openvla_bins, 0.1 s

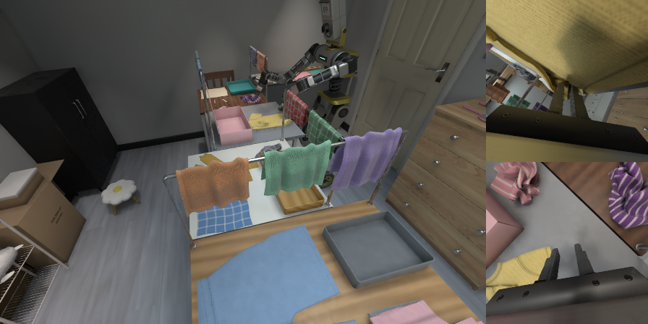R 112 -549 1726, -32 63 70, 34 -62 71, 30. L 353 -338 1599, -1 96 -29, 94 11 33, 13. Base. Camera 1583, -6 -77 -64

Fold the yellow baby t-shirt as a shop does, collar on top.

128 128 128 128 128 128 69 128 125 129 131 128 128 56 128 128 128
